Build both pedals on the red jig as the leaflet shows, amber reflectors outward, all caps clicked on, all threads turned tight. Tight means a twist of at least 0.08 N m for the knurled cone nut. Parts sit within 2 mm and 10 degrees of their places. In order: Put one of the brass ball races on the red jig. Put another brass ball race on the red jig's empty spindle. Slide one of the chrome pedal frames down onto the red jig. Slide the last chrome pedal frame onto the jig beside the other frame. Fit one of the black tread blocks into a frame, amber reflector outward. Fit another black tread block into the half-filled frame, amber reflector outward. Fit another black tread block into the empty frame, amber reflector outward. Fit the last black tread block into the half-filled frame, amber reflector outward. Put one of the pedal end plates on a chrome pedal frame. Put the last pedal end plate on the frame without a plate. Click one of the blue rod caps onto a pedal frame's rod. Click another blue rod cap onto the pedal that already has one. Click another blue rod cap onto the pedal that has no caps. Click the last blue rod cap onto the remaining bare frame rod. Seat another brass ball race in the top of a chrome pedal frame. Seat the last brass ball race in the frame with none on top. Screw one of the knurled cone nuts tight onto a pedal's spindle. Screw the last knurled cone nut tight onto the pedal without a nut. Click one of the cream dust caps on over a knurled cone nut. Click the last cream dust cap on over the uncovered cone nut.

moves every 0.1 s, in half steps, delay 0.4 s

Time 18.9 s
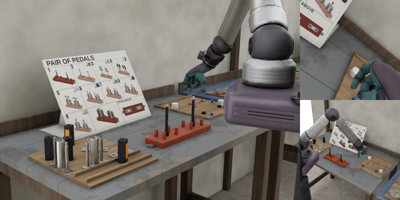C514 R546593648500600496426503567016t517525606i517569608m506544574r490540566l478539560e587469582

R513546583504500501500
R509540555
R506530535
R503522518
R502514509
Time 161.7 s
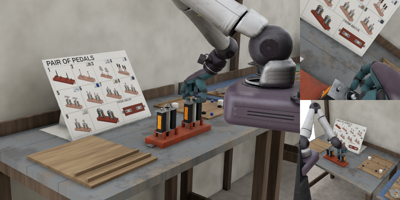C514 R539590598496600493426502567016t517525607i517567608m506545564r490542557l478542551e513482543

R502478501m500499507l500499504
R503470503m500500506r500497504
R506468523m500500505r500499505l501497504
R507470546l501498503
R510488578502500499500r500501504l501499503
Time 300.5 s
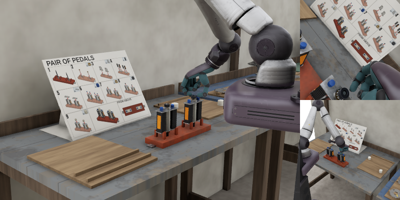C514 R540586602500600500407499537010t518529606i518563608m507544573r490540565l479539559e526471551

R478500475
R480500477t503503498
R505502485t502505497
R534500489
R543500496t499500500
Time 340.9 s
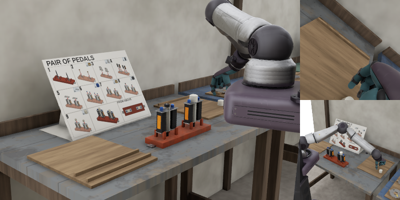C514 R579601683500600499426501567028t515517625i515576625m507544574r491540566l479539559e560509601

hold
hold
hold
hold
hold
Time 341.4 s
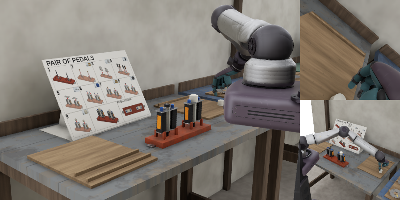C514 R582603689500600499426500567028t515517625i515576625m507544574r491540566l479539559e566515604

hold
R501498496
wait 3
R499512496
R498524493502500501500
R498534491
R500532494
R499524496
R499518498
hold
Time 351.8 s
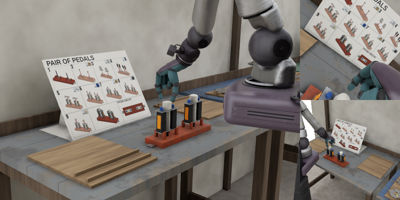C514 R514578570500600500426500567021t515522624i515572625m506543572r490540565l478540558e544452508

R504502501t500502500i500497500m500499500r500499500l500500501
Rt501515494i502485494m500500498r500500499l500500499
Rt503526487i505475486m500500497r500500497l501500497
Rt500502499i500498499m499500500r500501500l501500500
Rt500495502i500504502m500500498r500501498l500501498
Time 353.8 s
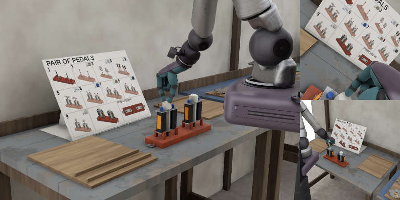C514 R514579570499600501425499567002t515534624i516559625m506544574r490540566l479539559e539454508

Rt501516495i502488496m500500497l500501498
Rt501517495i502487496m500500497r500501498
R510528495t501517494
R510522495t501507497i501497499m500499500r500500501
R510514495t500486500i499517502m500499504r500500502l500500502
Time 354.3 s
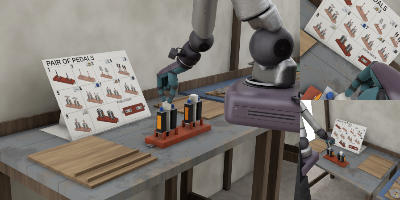C514 R514580570497600501425497567003t515533625i516558624m506544569r490540561l479540556e538455507

R510504495t500473500i499530501m500500505l500500503
R507492496t499469500i499533501m500500505r500500502l500500503
R508466502t500480500i500524499m500500502r500500502
R513444506t500493499i500507499m500500502r500500502l500500502
R522442511t500499500i500499500r500500502
R529450515r500500502l500499501
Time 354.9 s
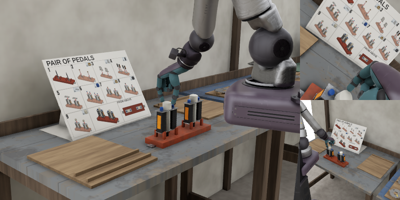C514 R515580570499600501425499566019t515523625i515570626m506543571r490541562l479540556e539454507

R531458515
R533462514e615478534
R534464512498500499500
R532470512
R527474514
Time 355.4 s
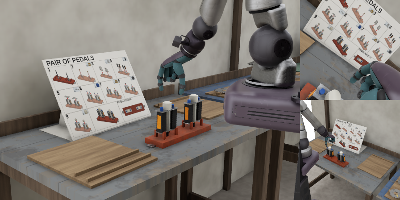C514 R518571571500600500425500566047t515504624i515590625m506543574r490540565l478540559e559445512

R523478513502500501500e557500504
R519480512e547504495
R521480513e553510489
R525476516e542506483
R525480514e530504482
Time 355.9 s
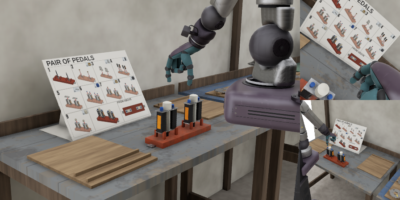C514 R525564574500600499425501567047t515504625i515589625m506544574r490541566l478539559e582442519

R524484511e522504482
R524482511e521504479
R526480512e521504477
R524482509e518504480
R519488508e514502488
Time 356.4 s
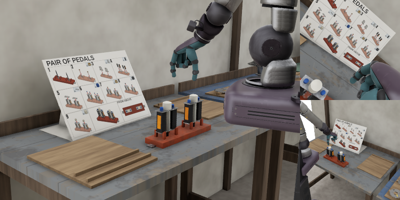C514 R529560576500600500425500566047t515504625i515589625m506544574r490541566l478539559e590443517

Re506502493
hold
hold
hold
hold
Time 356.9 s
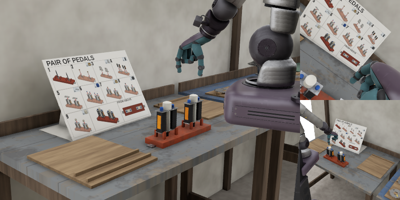C514 R533557578500600500425500566047t515504625i515589625m506544574r490541566l478539559e594443513

hold
hold
hold
hold
hold
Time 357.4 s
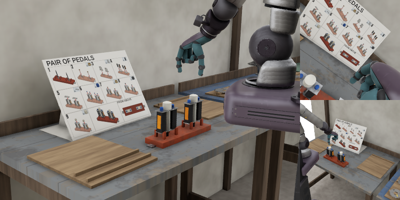C514 R534557578500600500425500566047t515504625i515589625m506544574r490541566l478539559e594443512

hold
hold
hold
hold
hold
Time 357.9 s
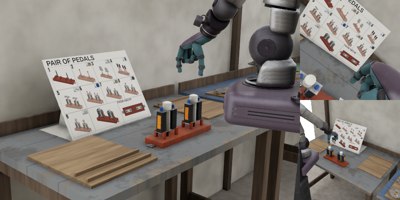C514 R534557578500600500425500566047t515504625i515589625m506544574r490541566l478539559e594443512

done
